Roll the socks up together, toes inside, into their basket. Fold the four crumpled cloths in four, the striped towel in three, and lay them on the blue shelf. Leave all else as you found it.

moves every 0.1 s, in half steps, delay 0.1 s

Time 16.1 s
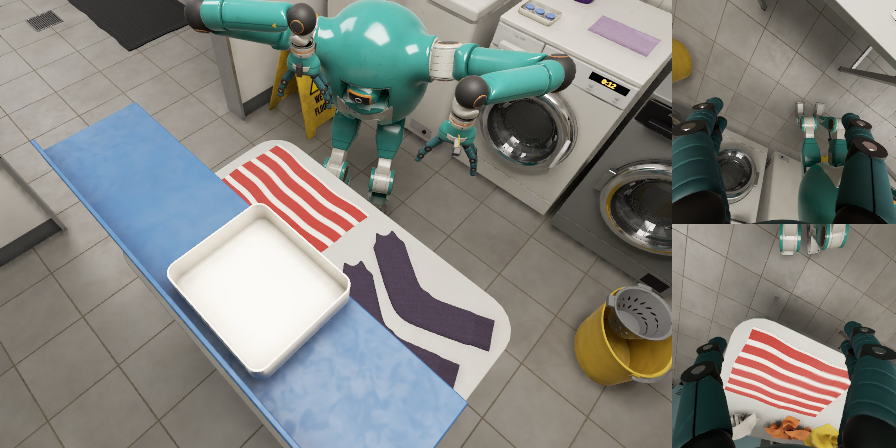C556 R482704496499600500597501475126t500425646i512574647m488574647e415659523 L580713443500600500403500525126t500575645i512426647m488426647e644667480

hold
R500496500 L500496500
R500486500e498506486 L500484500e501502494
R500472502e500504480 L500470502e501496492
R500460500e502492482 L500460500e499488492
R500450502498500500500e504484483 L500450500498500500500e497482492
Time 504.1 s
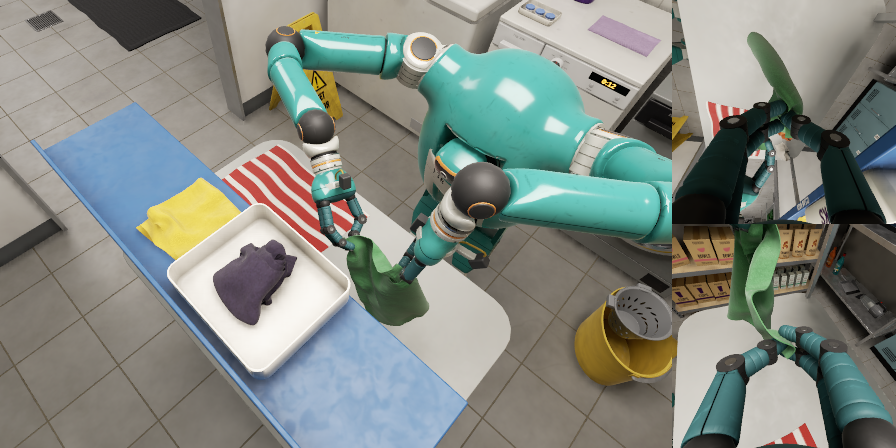C556 R511678360528558423412485456000t500496644i512502646m488501645e474651476 L536663335474597504450490414000t500505646i512494648m488493646e624610331

R487464509522494516500 L498538502517498530500
R489462509522496516500 L497538506517498530500
R489460507520496516500t500526482 L495538509519498530500
R489460507520494516500 L493538509519498530500
R490458505522494516500m500480488 L491536509520498532500
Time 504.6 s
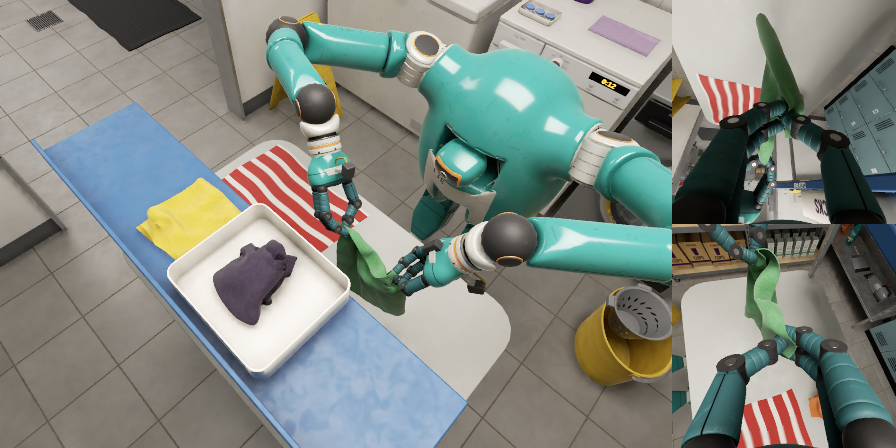C556 R507669363522575438416481448000t500497643i512502646m488501645e476641470 L534673337449584519454492412000t500505646i512494648m488493646e637620323

R492460501522496516500 L491532511520498532500
R494460499520496516500 L489530511519500530500
R498462498518496516500 L489528511517500528500
R498466498518496516500 L487526511517498528500
R498470496518496514500 L485522512517498528500
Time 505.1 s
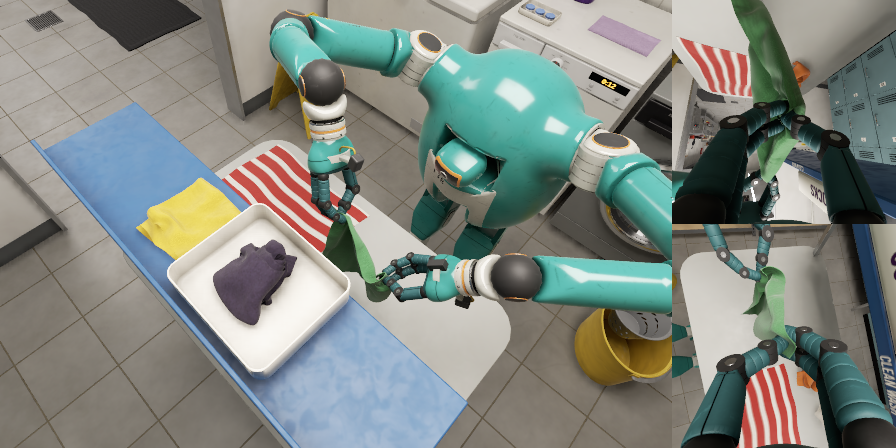C556 R505659363512588454422480441000t500497643i512502646m488501644e480631460 L531681340428562531457495410000t500505646i512494648m488493646e646632318

R499470494515496512500 L485520512515500527500
R501472492515496510500 L483518512513500525500
R501474492513496511500 L481518512513500525500
R499478492513498511500 L481516510515498523500
R499478490511498511500 L481514510512498521500
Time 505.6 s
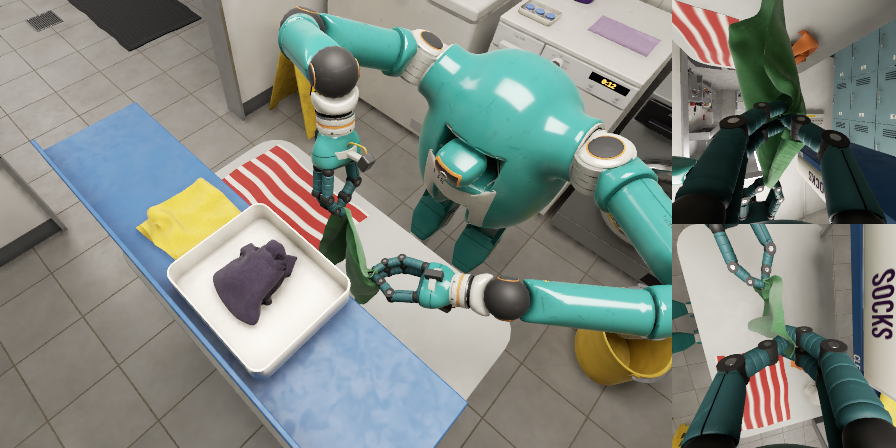C556 R505651362504594467426481436000t500497643i512502646m488501645e486624449 L526686344416539537459497409000t500505646i512494648m488493646e648647315

R501480490511498509500 L481512510510500521500
R501480492511498509500 L479512510510500519500
R501482492509498507500 L481510508512500519500
R503482492509498507500 L481506508510500517500
R503484490509498507500 L481510510510498515500t500482491i500517492m500511495
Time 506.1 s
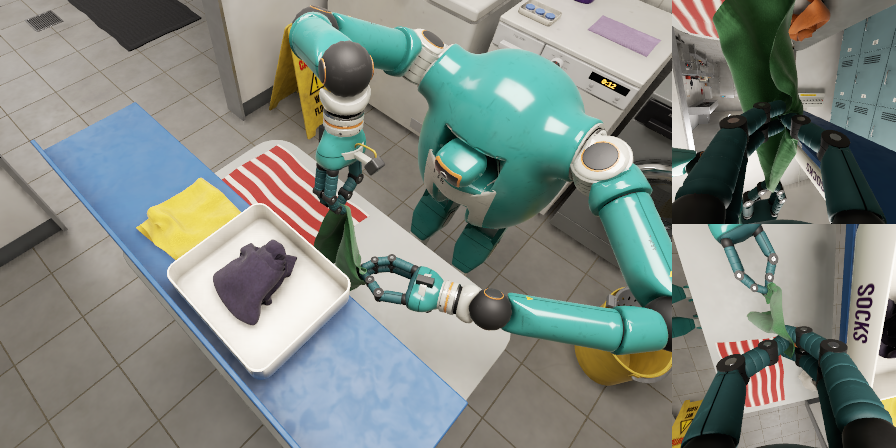C556 R504646359498597476429482432000t500497643i512502646m488501645e493619441 L521688346410520539460500408000t500505646i512494648m488493646e647667314

R503484492509498507500 L483506508508498515500t500483491i500516492m500510495
R502490496 L490506503505500510500t500481489i500518491m500512494
L498504502502500504500t500478487i500520489m500514493
L500502502t500475485i500523488m500517492
Lt500473482i500525486m500519490
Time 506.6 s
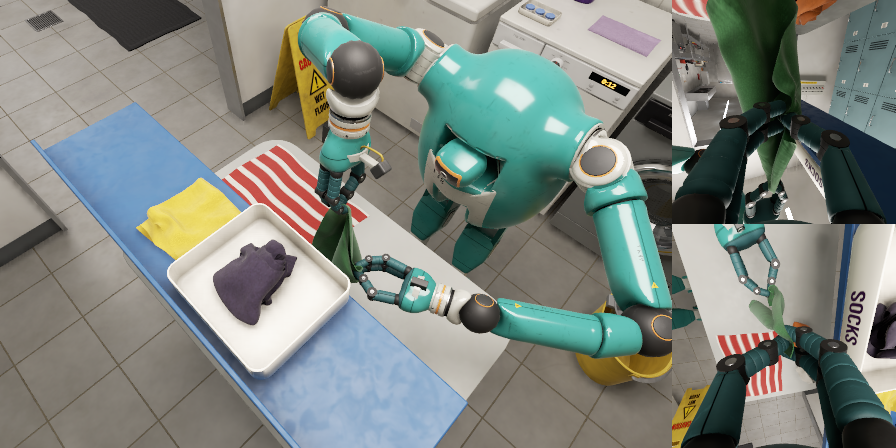C556 R505644358494598481430483431000t500497643i512503646m488501645e498616436 L518689348409510539461500408000t500505646i512494648m488493646e645680316

Lt500470479i500527484m500521488
Lm500521489
Lt500471480
Lt500482488i500516490m500512494
Lt500504497i500496497m500494499
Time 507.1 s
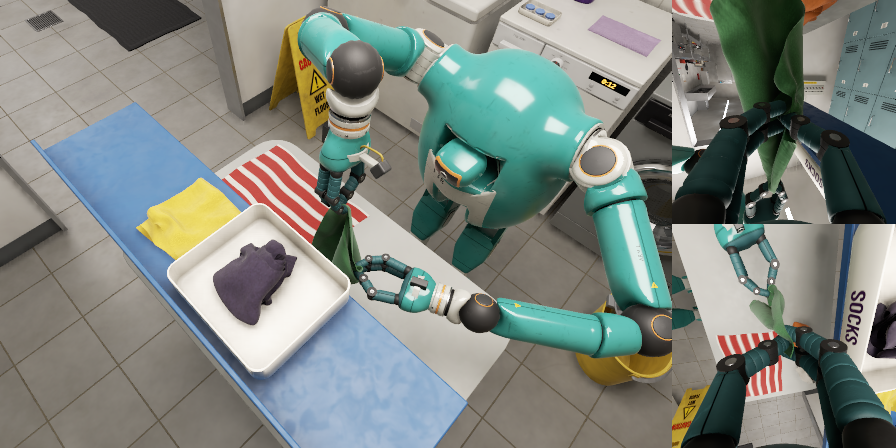C556 R505644358494598481430483431000t500497643i512503646m488501645e498616436 L518689348409510539461500408000t500504645i512494648m488494645e645680317

Lt500521500i500481499m500482501
Lt500524501i500478500m500479502
Lt500523502i500480501
Lt500509501i500491500m500492501
Lt500502500i500498500m500498500
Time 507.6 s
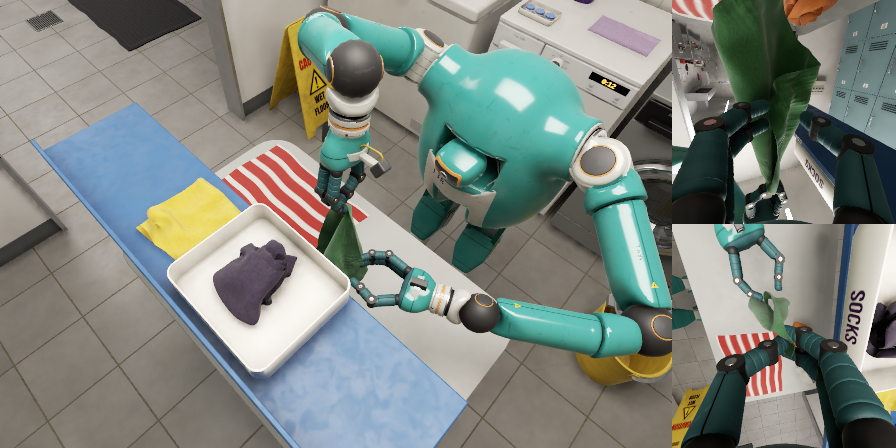C556 R505643358494598481430483431000t500497643i512503646m488501645e498616436 L518689348409510539461501408037t500528645i512474647m488474647e645680317

Lt500498500
Li500501500
hold
hold
L510502495
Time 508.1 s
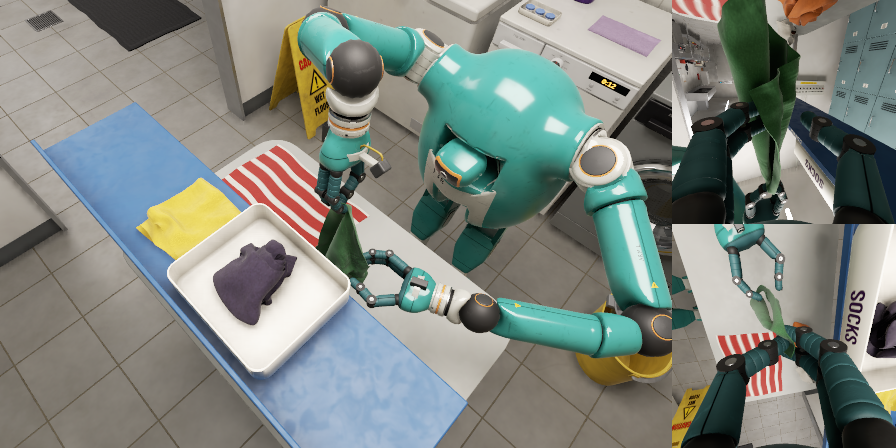C556 R505643358494598481430483431000t500497643i512503646m488501645e498616436 L518689348409510539461501408037t500527646i512474647m488474647e645680316

L519504490
L527508487
L532508484
L536510482
L538510480
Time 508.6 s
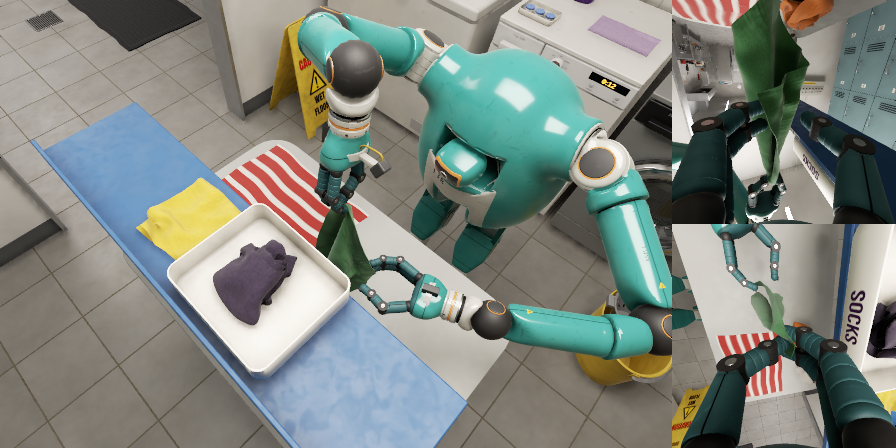C556 R505643358494598481430483431000t500497643i512503646m488501645e498616436 L524691344409510539461500408036t500527646i512474647m488474647e651682318

L536510480
L532508482
L529508487
L523506489
L513504494
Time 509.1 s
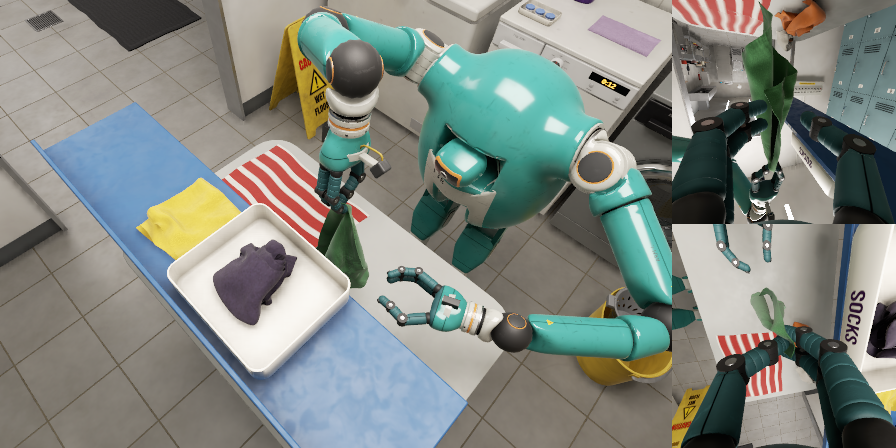C556 R505643358494598481430483431000t500497643i512503646m488501645e498616436 L533693340409510539461501408036t500527646i512474647m488474647e660685320

hold
hold
hold
hold
hold
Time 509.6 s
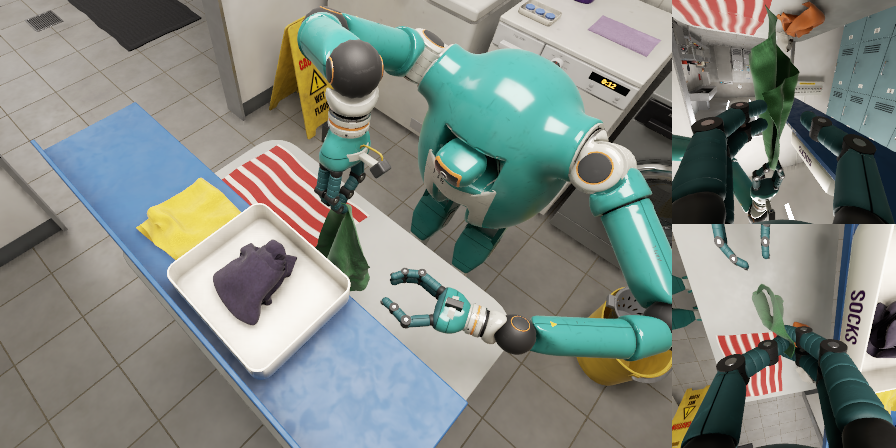C556 R505643358494598481430483431000t500497643i512503646m488501645e498616436 L534694340409510539460500408036t500527646i512474647m488474647e662685321

hold
hold
hold
hold
hold
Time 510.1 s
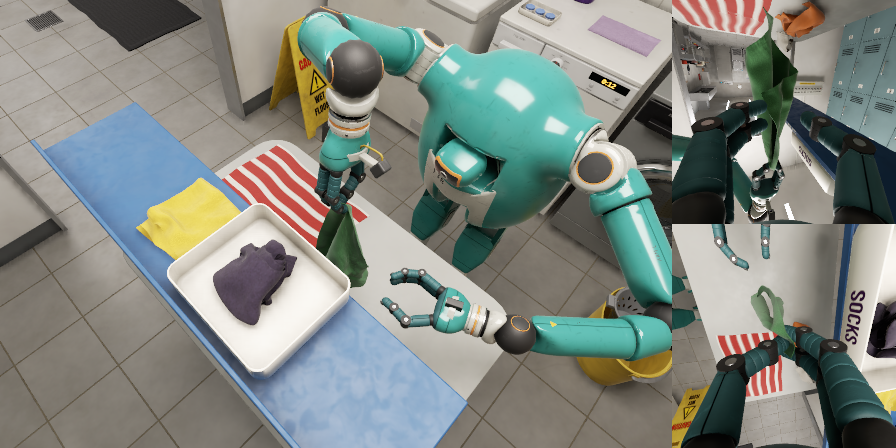C556 R505643358494598481430483431000t500497643i512503646m488501645e498616436 L534694340409510539460500408036t500527646i512474647m488474647e662685321

hold
hold
hold
hold
hold
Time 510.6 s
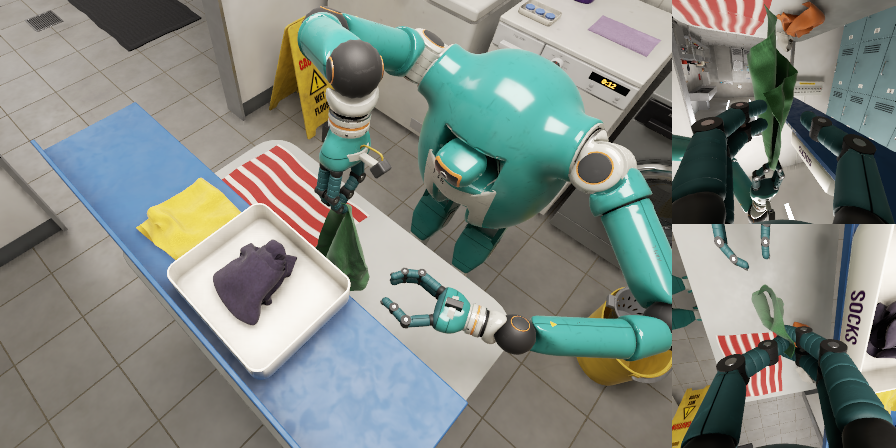C556 R505643358494598481430483431000t500497643i512503646m488501645e498616436 L534694340409510539460500408036t500527646i512474647m488474647e662685321

hold
hold
hold
hold
hold
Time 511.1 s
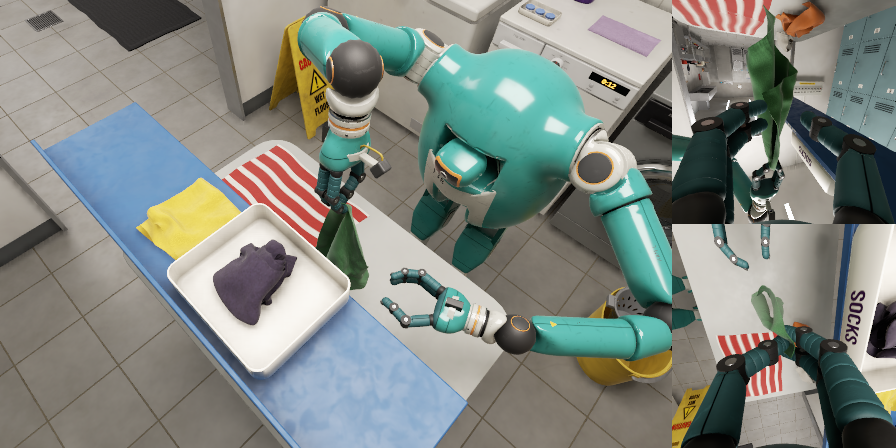C556 R505643358494598481430483431000t500497643i512503646m488501645e498616436 L534694340409510539460500408036t500527646i512474647m488474647e662685321

hold
hold
hold
hold
hold
L502500504500494498500t500502500i500498500m500498500
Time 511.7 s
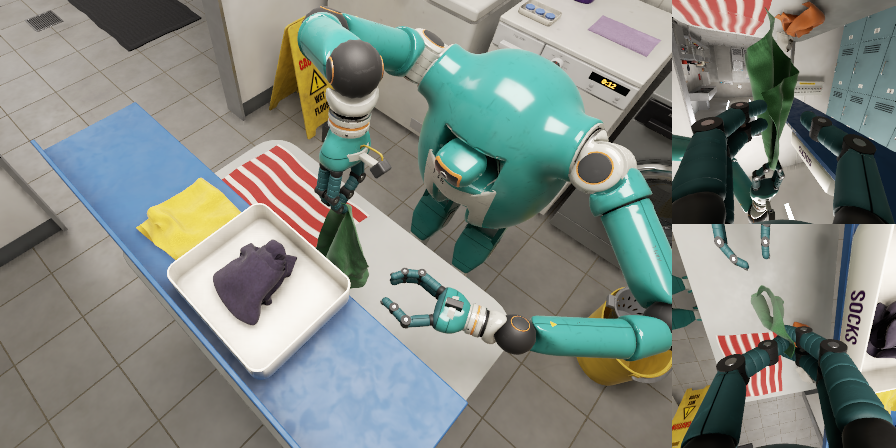C556 R505643358494598481430483431000t500497643i512503646m488501645e498616436 L534694340409510539460500408036t500527646i512474647m488474647e662685321

L505500508500488496500
L505500510500486496500
R500500500 L505500510500484496500
L503500510500482496500
L501500512500482496500
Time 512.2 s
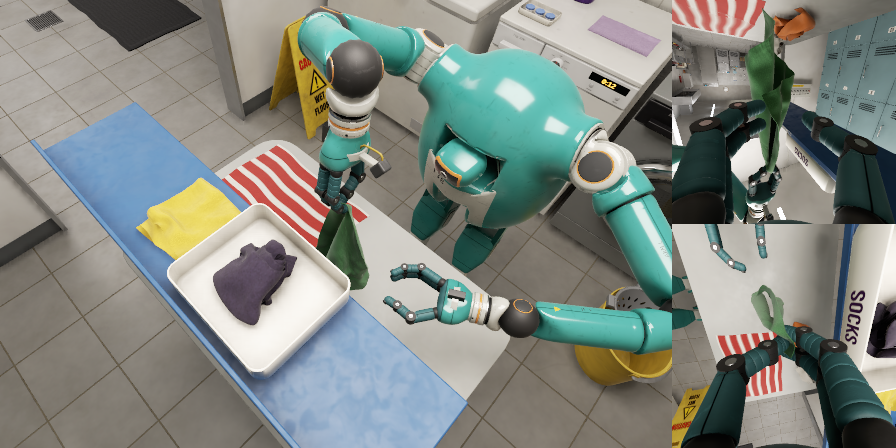C556 R505643358494598481430483431000t500497643i512503646m488501645e498616436 L536694341405513528472501404040t500529646i512472647m488472647e664679320

L502502514500480496500
L500502516500478496500
L498500516499476494500
L498500514499474494500
L496502515499472492500
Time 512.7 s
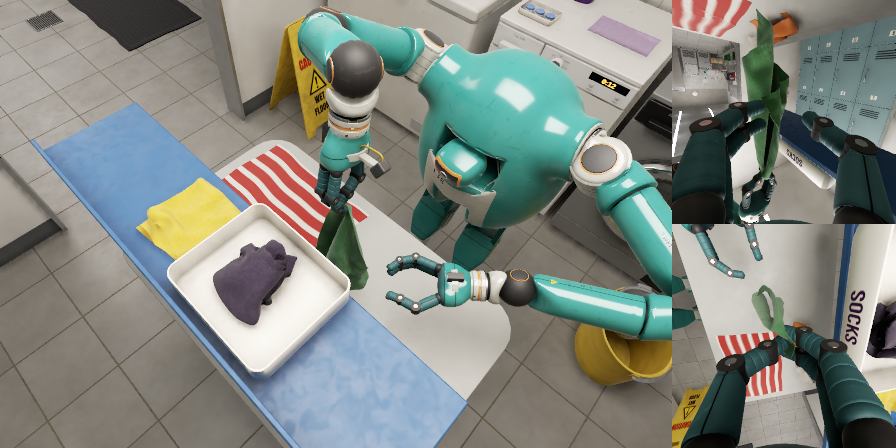C556 R505643358494598481430483431000t500497643i512503646m488501645e498616436 L535694345402517508492502400040t500529646i512472647m488472647e661664317

L492502515501472492500
L486502516501476494500
L484502516500480496500
L480502516500484496500
L476502519500486496500
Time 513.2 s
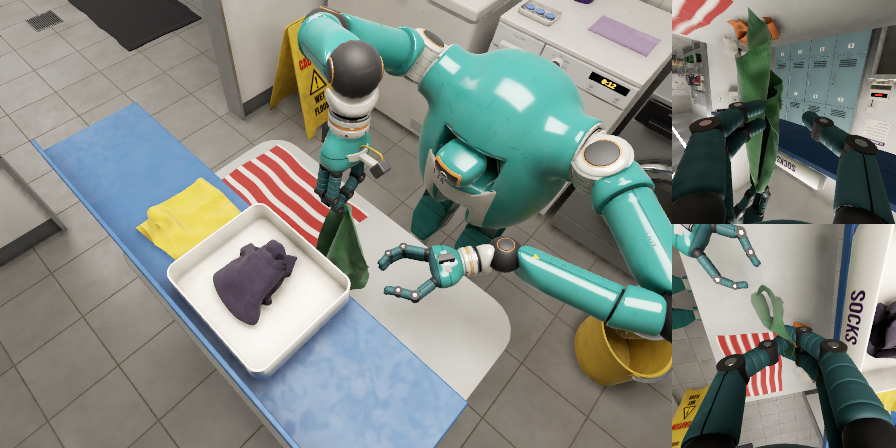C556 R505643358494598481430483431000t500497643i512503646m488501645e498616436 L532694348403522486514502401040t500529646i512472647m488472647e648661314

L474502519500486496500
L476502519500486496500
L477500515500490498500
L477500513500494498500
L479500508
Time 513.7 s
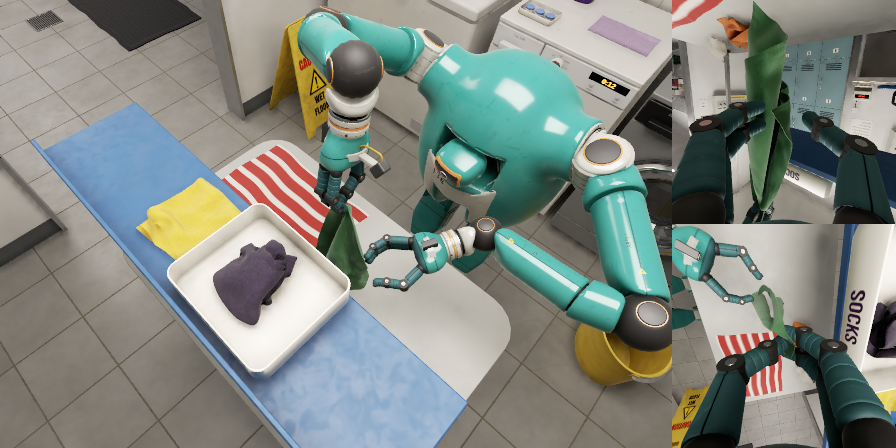C556 R505643358494598481430483431000t500497643i512503646m488501645e498616436 L526695353406525476525501403040t500529646i512472647m488472647e633665314

L478500504
L482500500
L486500498
L487500493
L489500491
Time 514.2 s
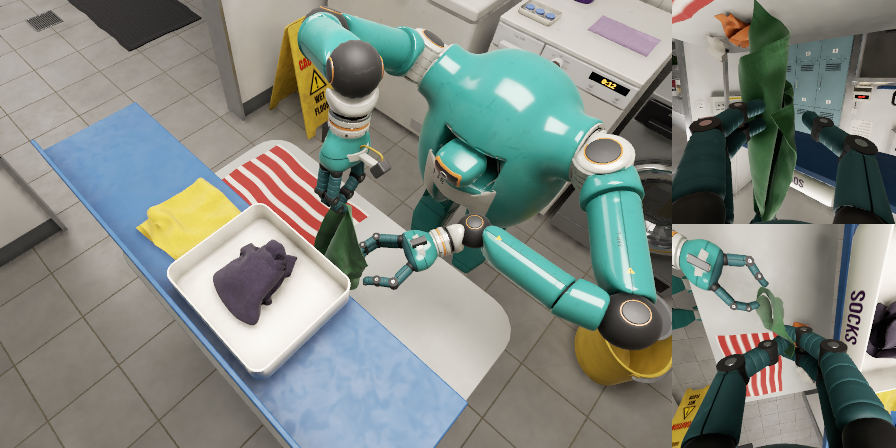C556 R505643358494598481430483431000t500497643i512503646m488501645e498616436 L521695353407526475526500403040t500529646i512472647m488472647e627666315

hold
hold
hold
hold
hold
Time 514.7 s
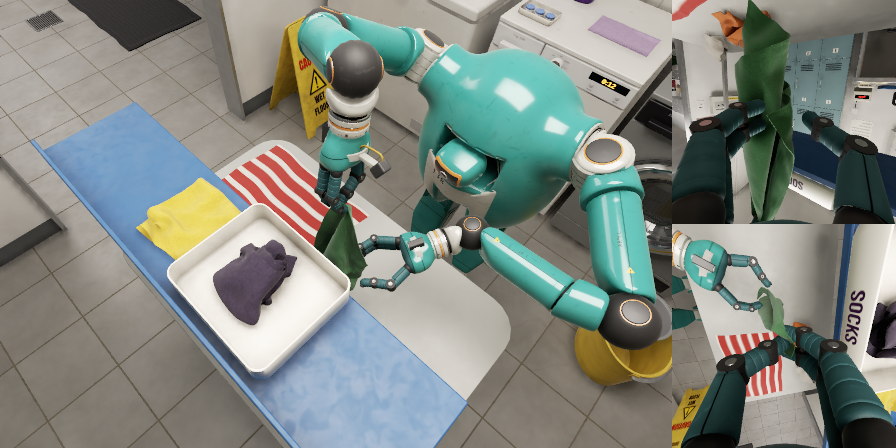C556 R505643358494598481430483431000t500497643i512503646m488501645e498616436 L520695352407526475526500403040t500529646i512472647m488472647e626666315

hold
hold
hold
hold
hold
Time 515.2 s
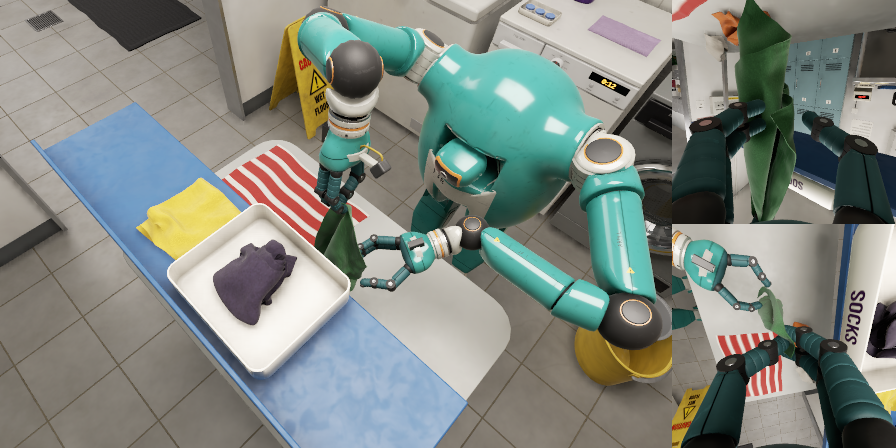C556 R505643358494598481430483431000t500497643i512503646m488501645e498616436 L520695352407526475526500403040t500529646i512472647m488472647e626666315

hold
hold
hold
hold
hold
hold
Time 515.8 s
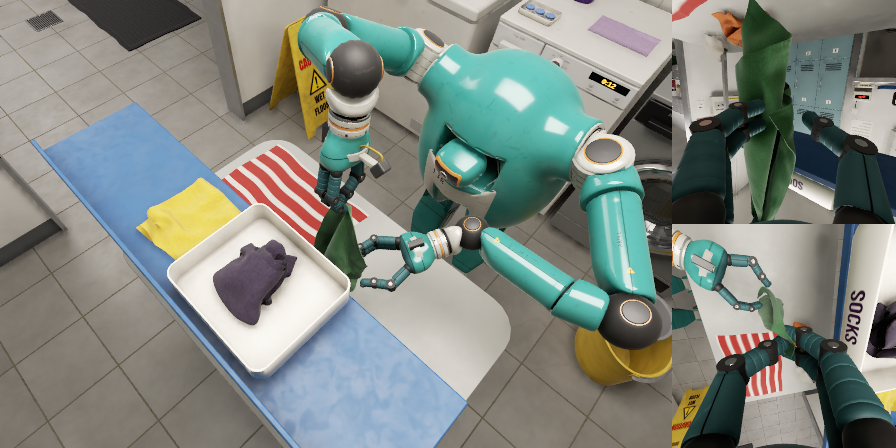C556 R505643358494598481430483431000t500497643i512503646m488501645e498616436 L520695352407526475526500403040t500529646i512472647m488472647e627666315

hold
hold
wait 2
L496502500t500495500i500505500m500505500
L492502499
L490502499t500495500i500505500m500505500
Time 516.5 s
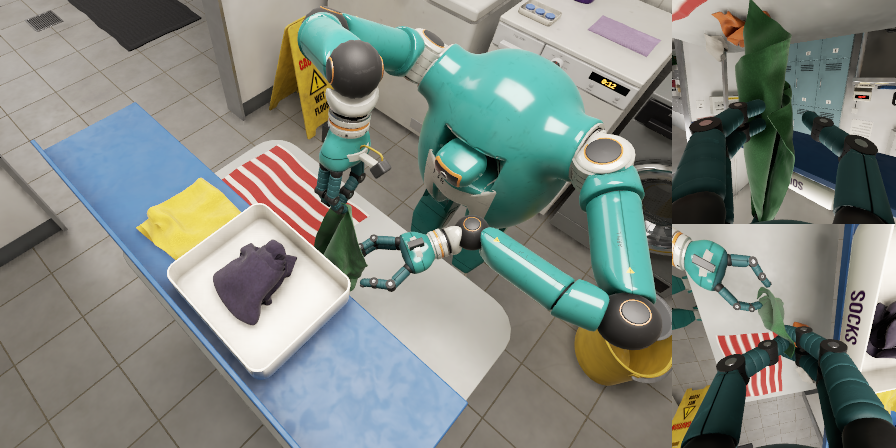C556 R505643358494598481430483431000t500497643i512503646m488501645e498616436 L520695352407526475526500403039t500528646i512472647m488472647e626666315

L492502499t500495500i500505500m500505500
L496502498t500492498i500506499m500506499
L500502496t500498500i500503500m500503500
L500500496t500493498i500506499m500505499
L502500496t500502501i500500501m500500501
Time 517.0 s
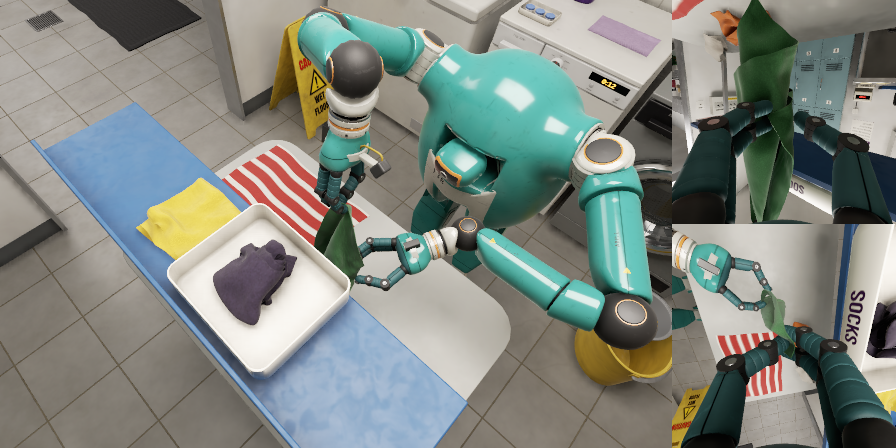C556 R505643358494598481430483431000t500497643i512503646m488501645e498616436 L518696352407526475526500403022t500519645i512480646m488480646e625666315

L502498496i500499500m500499500
L502500498
L502500498m500499500
hold
hold
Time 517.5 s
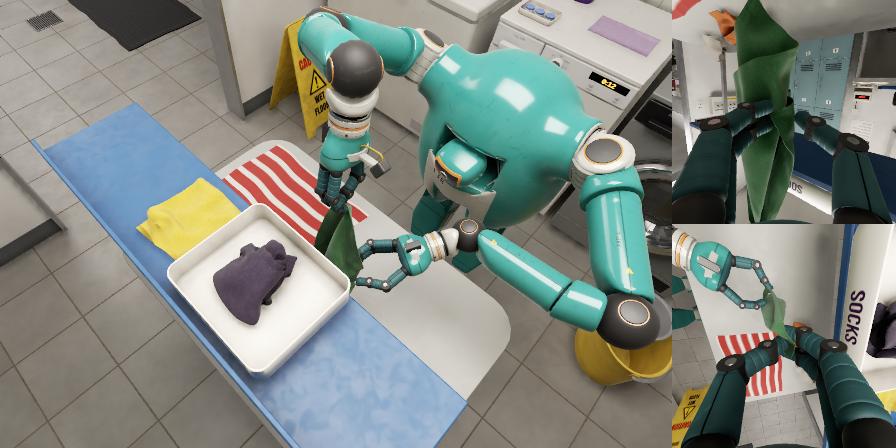C556 R505643358494598481430483431000t500497643i512503646m488501645e498616436 L518696351407526475526500403023t500521645i512480646m488480646e626666315

hold
hold
hold
hold
hold
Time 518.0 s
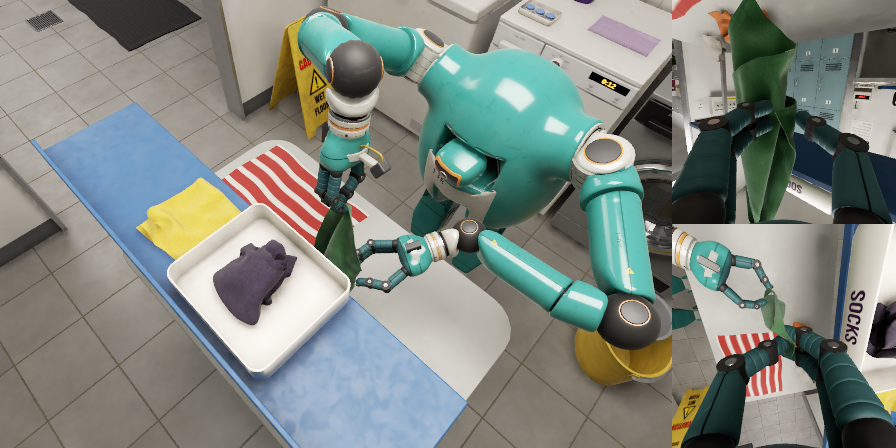C556 R505643358494598481430483431000t500497643i512503646m488501645e498616436 L519696351407526475526500403024t500521646i512480646m488480646e626666315

hold
hold
L498500500t500497500i500502500m500502500
L494502499t500495500i500505500m500505500
L494502499t500495500
L494502499t500495500i500505500m500505500
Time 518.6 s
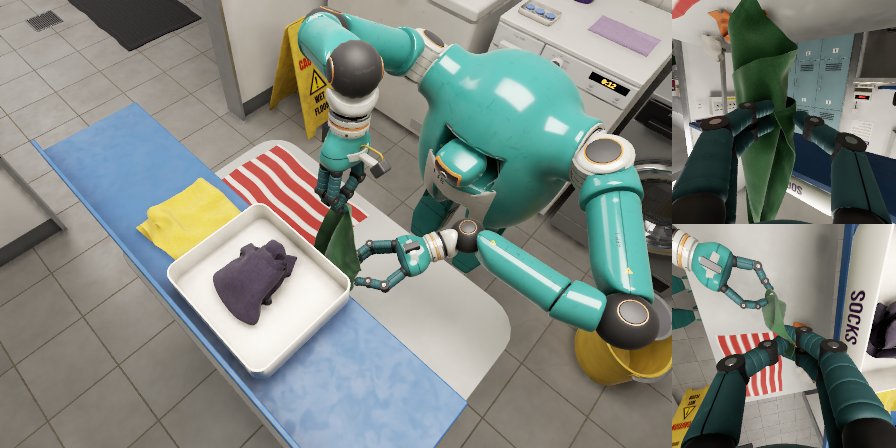C556 R505643358494598481430483431000t500497643i512503646m488501645e498616436 L518696351407526475526500403018t500518646i512482646m488483647e626666315

Lt500495500i500505500m500505500
Lt500495500i500505500m500505500
L502498500t500495500i500505500m500505500e498494498
Re502494502 L504498502t500495500i500505500m500505500e498494498
Lt500495500i500505500m500505500e500498500
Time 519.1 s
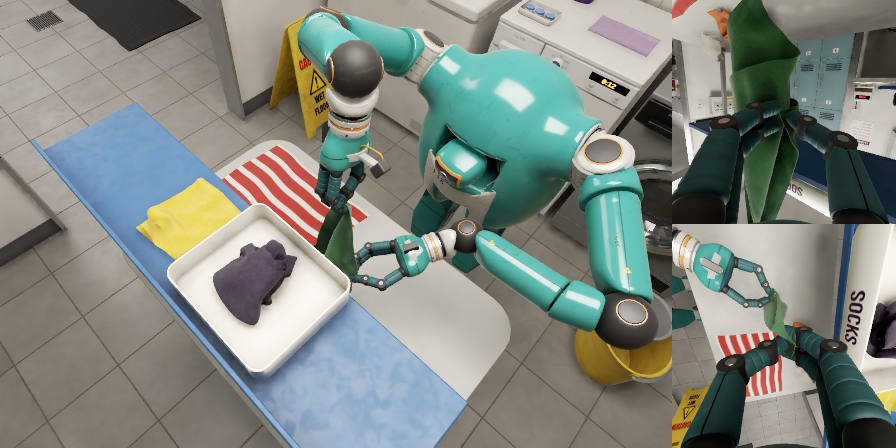C556 R505644358495598481430483431000t500497643i512503646m488501645e498616436 L517696351407526475526500403004t500511646i512489647m488489647e625666315

Lt500495500i500505500m500505500
Lt500495500i500505500m500505500
Lt500495500i500505500m500505500
Lt500495500i500505500m500506500
Lt500496498i500502499m500504498
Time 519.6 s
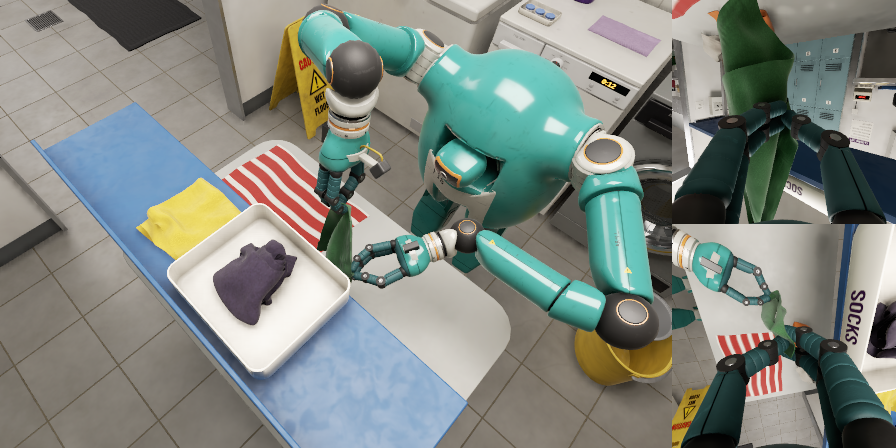C556 R505644358494598481430483431000t500497643i512503646m488501645e498615437 L518696351407526475526500403000t500506647i512495647m488494648e625666315

Lt500483491i500513494m500515493
Lt500472482i500522488m500524487
Lt500467477i500526485m500528483
Lt500472480m500522486
Li500522486m500518488
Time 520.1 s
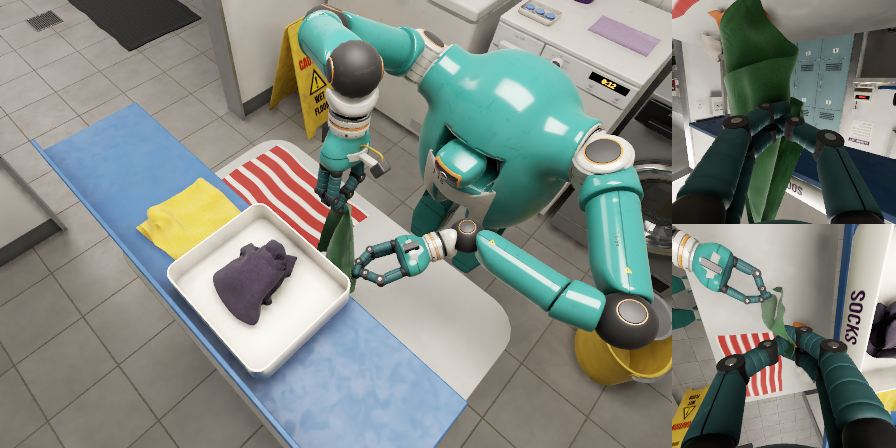C556 R505643358494598481430483431000t500497643i512503646m488501645e498615437 L518696351407526475526500403000t500496642i512501645m488504643e625666315

Lt500479484i500518489m500516490
Lt500482486i500515491m500514492
hold
Lt500484488i500516490m500515491
hold
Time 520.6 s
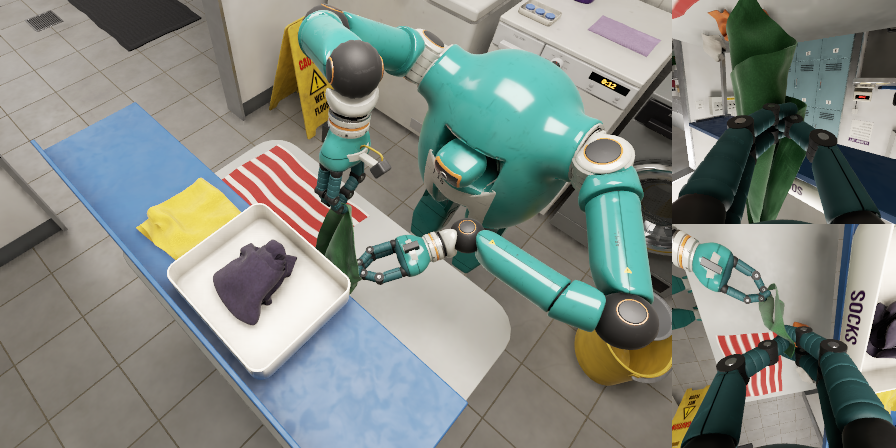C556 R505643358494598481430483431000t500497643i512503646m488501645e498615437 L518696351407526475526500403000t500490639i512506643m488506642e625666315

L504500502t500488491i500512492m500512493
L513500507t500501498i500496499m500496499
L519500512t500524506i500483503m500482503
L524498514t500529507i500476504m500476504
L525496511t500528508i500478504
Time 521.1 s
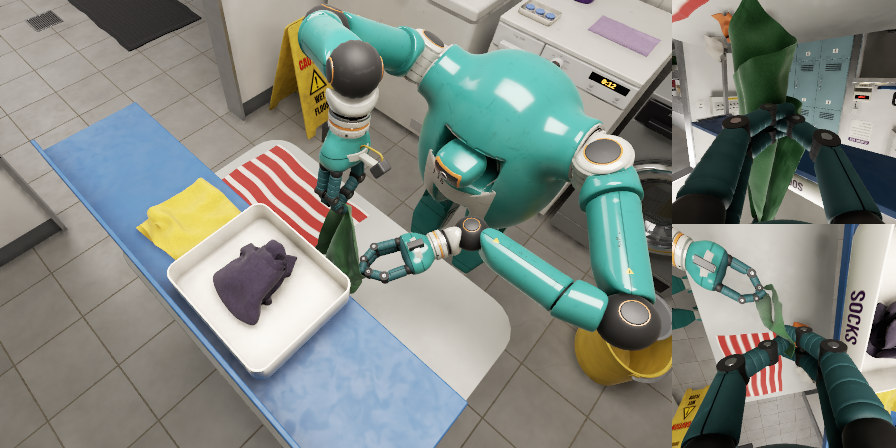C556 R505643358494598481430483431000t500497643i512503646m488501645e498615437 L521696352407526475526500403000t500493638i512503641m488503641e626666315

L525496507t500527507i500478505m500477505
L525494503500504502500i500476506m500476506
L524490497500514504500t500517503i500485503m500485503
L525484491501524506500t500519502i500502500m500502500
L529476487501530508500t500504500i500497500m500498500
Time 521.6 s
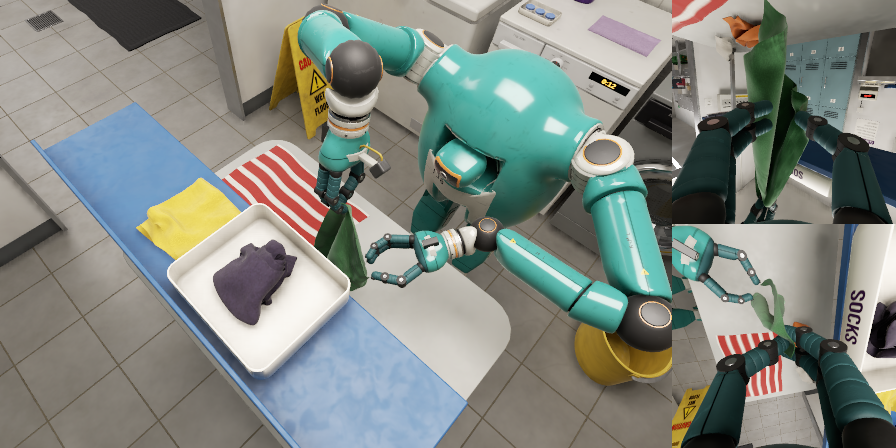C556 R505643358494598481430483431000t500497643i512503646m488501645e498615437 L527694353405524482519501402026t500522645i512479646m488479646e634665314

L530472483501532508500
L526468481499532508500t500495499
L520468484499530506500
L514470484501528506500
L508472483501524506500
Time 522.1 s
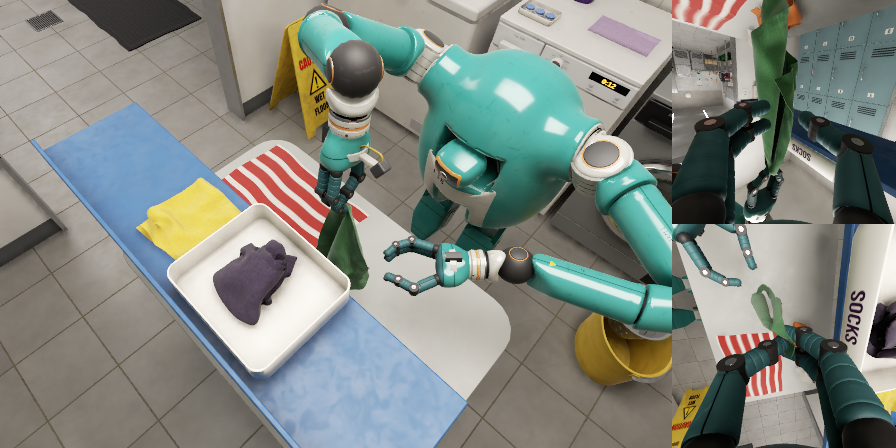C556 R505643358494598481430483431000t500497643i512503646m488501645e498615437 L534685350402517509491501400030t500525645i512477646m488478646e656657315

L502476482500522504500
L498478482500518504500
L494480483500516504500
L492480483500514504500
L492480483500514504500
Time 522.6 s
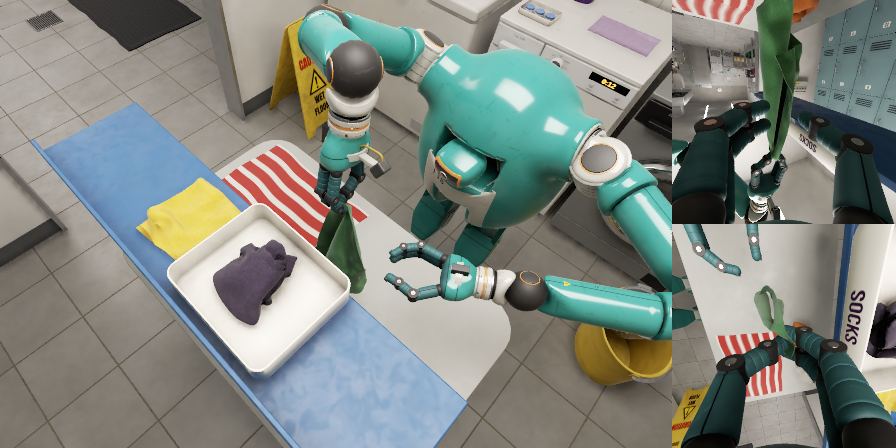C556 R505643358494598481430483431000t500497643i512503646m488501645e498615437 L534679345405514527473501404030t500525645i512477646m488478646e662660317

L495486489500510502500
L497494494
hold
hold
hold
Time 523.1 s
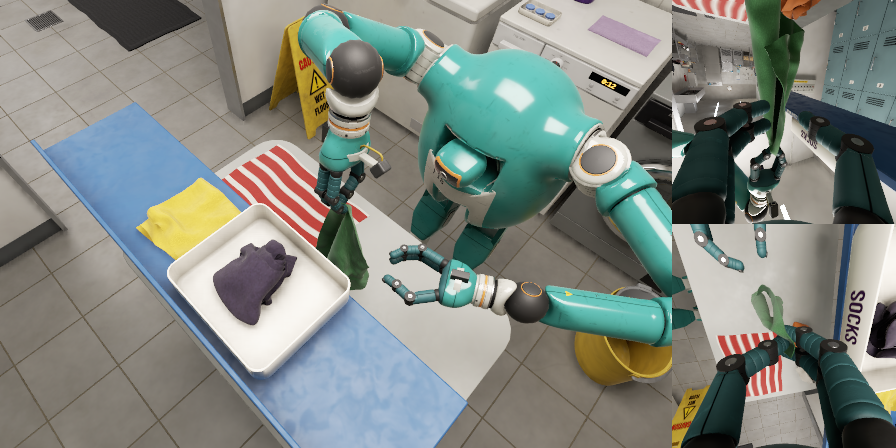C556 R505643358494598481430483431000t500497643i512503646m488501645e498615437 L533677343406512532468501405030t500525645i512477646m488478646e661663317

hold
hold
hold
hold
hold
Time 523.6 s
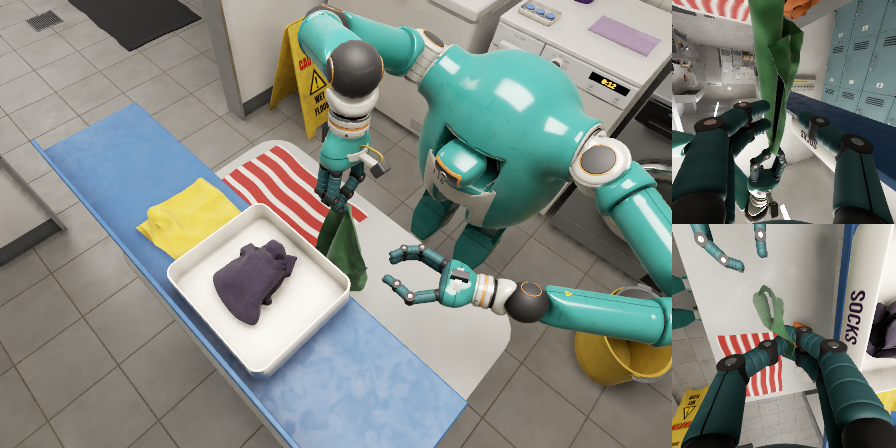C556 R505643358494598481430483431000t500497643i512503646m488501645e498615437 L533677343406512532468501405030t500525645i512477646m488478646e661663317

hold
hold
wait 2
L492502501t500498500i500501500
L484504502t500492498i500506499m500505499
L478506502t500497500i500503500m500502500
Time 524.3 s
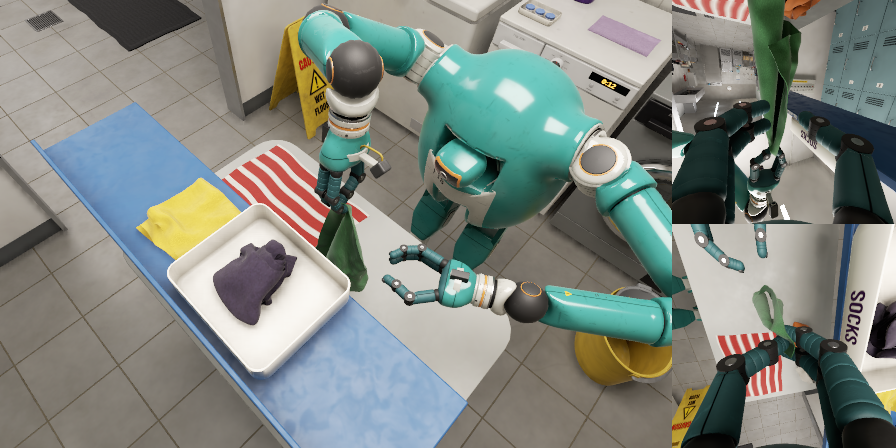C556 R505643358494598481430483431000t500497643i512503646m488501645e498615437 L532677343406512532468501405030t500524645i512477646m488478646e661663316

L476506505t500493498i500506499m500506499
L474504505t500483494i500513496m500514496
L470504505t500498500i500501500m500501500
L469504507t500492498i500507499m500506499
L469504509t500510504i500494503m500493503
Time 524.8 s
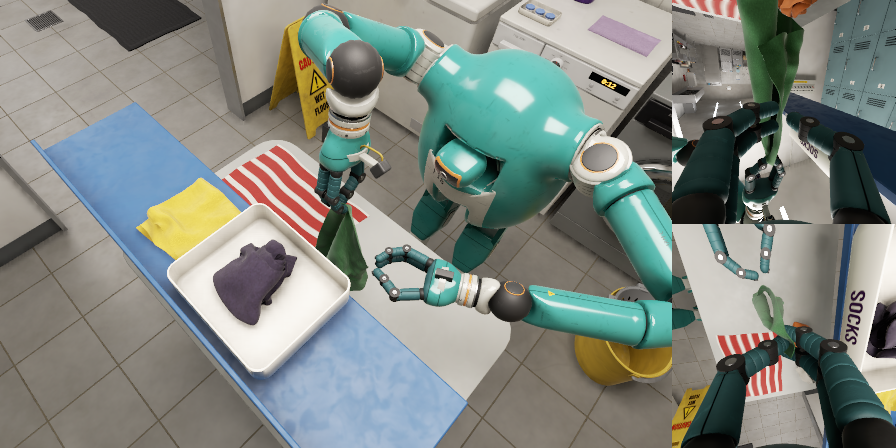C556 R505643358494598481430483431000t500497643i512503646m488501645e498615437 L525678344406512532468501405005t500510641i512487644m488488644e654663315

L473502509i500495502m500495502
L477502511
L481500508
L483500508
hold
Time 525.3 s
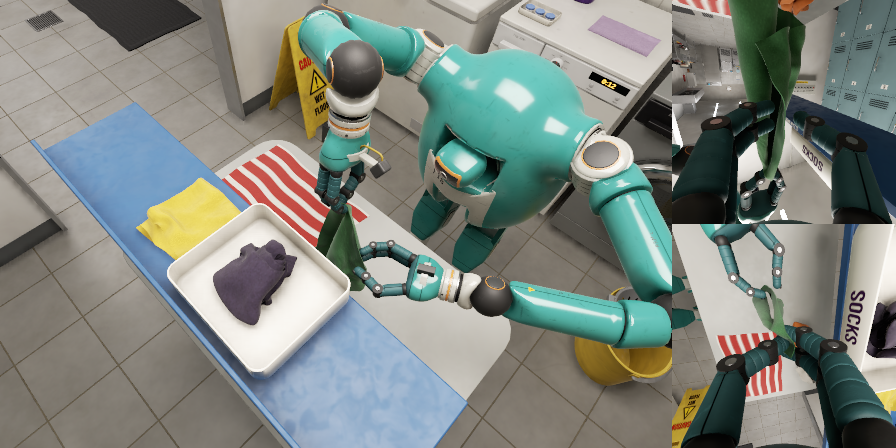C556 R505643358494598481430483431000t500497643i512503646m488501645e498615437 L519679347406512532468501405020t500519645i512482647m488482647e646663314

hold
L500500500
hold
hold
hold
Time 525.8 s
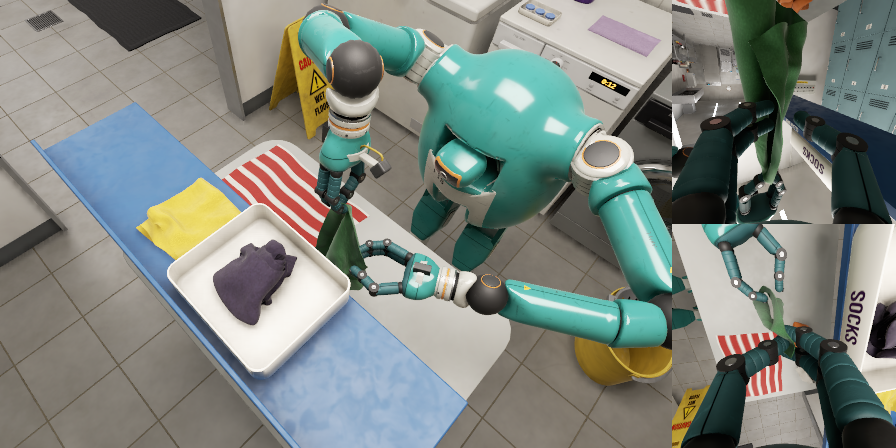C556 R505643358494598481430483431000t500497643i512503646m488501645e498615437 L517679347406512532468501405021t500520645i512481647m488481647e644662314

L500504500t500499500i500501500m500501500
L502508500t500493497i500506498m500506498
L502512500t500497500i500504500m500503500
L502512502t500493497i500506498m500506498
L502514500t500485494i500511496m500511496
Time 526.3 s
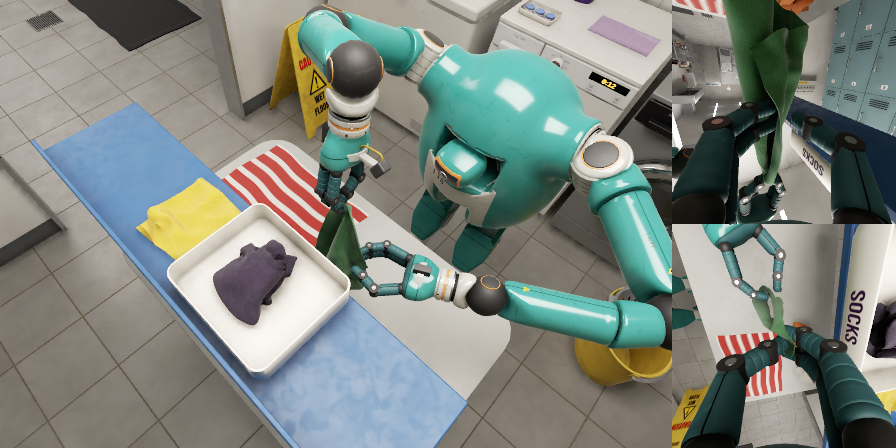C556 R505643358494598481430483431000t500497643i512503646m488501645e498615437 L517680347406512532468501405014t500515644i512485646m488485646e644664314

L502514500t500498500i500502500m500502500
L502516502t500495499i500505499m500505499
L502518502t500510505i500494503m500494503
L504518502
L504516502t500507503
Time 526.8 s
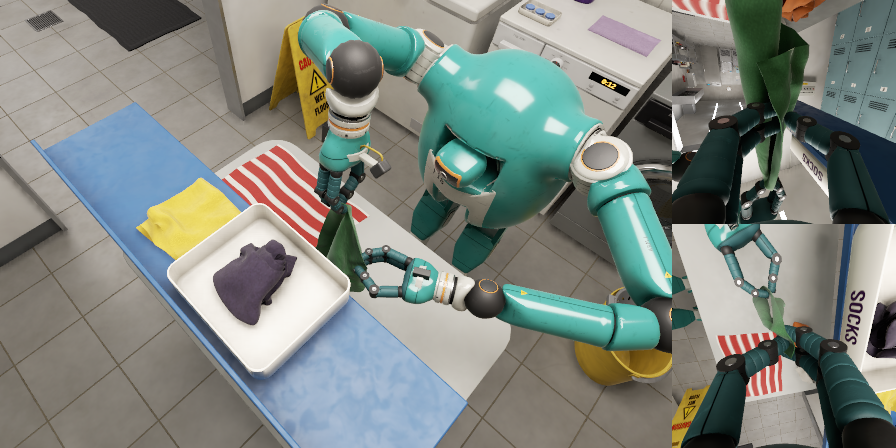C556 R505643358494598481430483431000t500497643i512503646m488501645e498615437 L518685348406512532468501405002t500509643i512490645m488490645e645668314

L504516502
L504514502
L504514502
L504512502
L504510502
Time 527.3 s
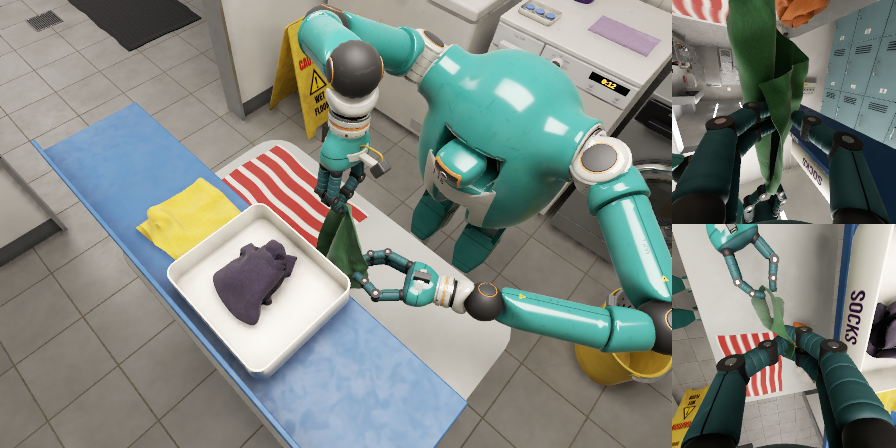C556 R505643358494598481430483431000t500497643i512503646m488501645e498615437 L519689348406512532468501405014t500516646i512485647m488485647e646671315

L504508502
hold
L500502500
hold
hold
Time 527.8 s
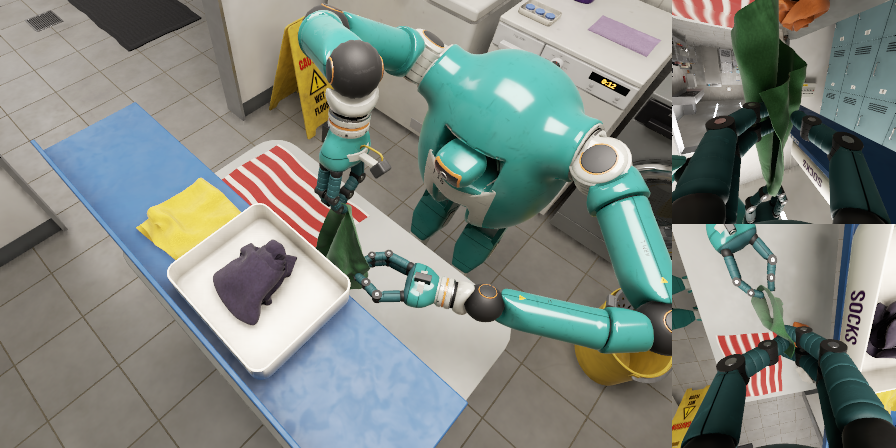C556 R505643358494598481430483431000t500497643i512503646m488501645e498615437 L520690348406512532468501405014t500516646i512485647m488485647e647673315

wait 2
L502506498
L502512498
L502514498
L502512496
L504510498
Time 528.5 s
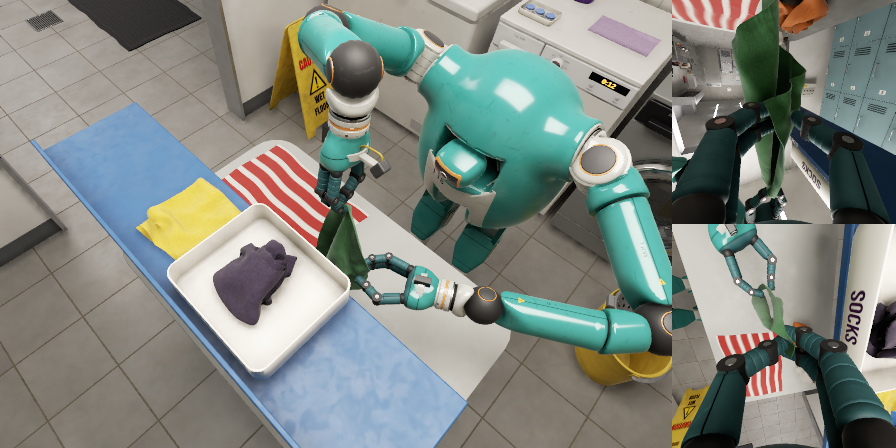C556 R505643358494598481430483431000t500497643i512503646m488501645e498615437 L520693348406512532468501405014t500516646i512485647m488485647e647675315

L502508500
L502504500
hold
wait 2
Lt500497500i500503500m500503500
Lt500494500i500505500m500505500
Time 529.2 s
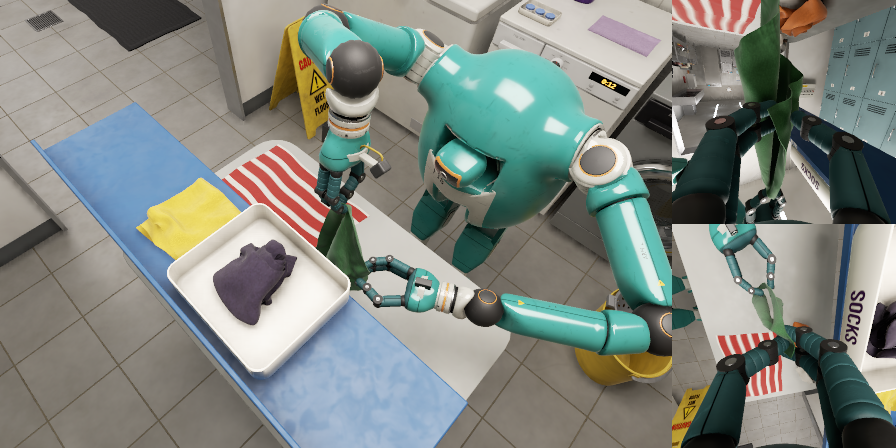C556 R505643358494598481430483431000t500497643i512503646m488501645e498615437 L521694348406512532468501405014t500516646i512485647m488485647e648677316

Li500505500m500505500
Lt500494500i500506500m500505500
Lt500494500i500506500m500505500
Lt500494500i500506500m500505500
Lt500494500i500506500m500506500
